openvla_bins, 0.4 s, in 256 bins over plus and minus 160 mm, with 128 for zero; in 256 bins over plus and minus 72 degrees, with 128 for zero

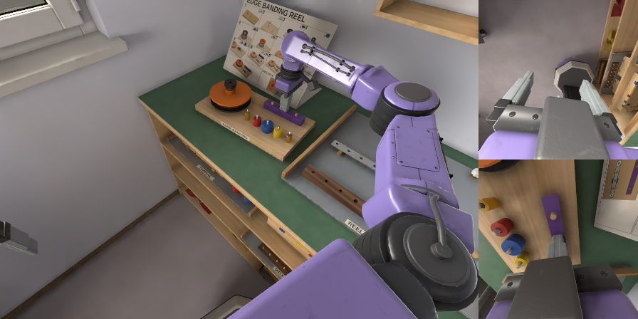R 160 -185 803, 0 61 79, 64 -61 47, 0. L -433 183 406, 0 61 79, 85 -41 32, 94. Base. Head -31 52. Camera 1383, 0 -62 -79

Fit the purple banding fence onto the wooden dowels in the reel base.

126 120 114 128 128 128 0 128 128 128 128 128 128 255 128 128 128 128 128
